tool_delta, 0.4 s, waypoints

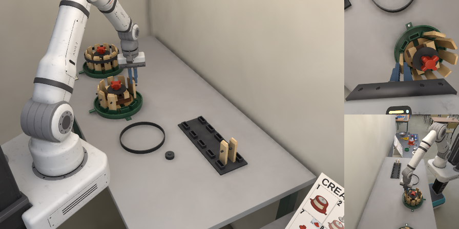R -186 774 1291, 0 100 0, -99 0 -15, 8. Base. Camera 896, -1 60 80, 100 2 0

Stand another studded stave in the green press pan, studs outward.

R500500522500500499510 B500500500
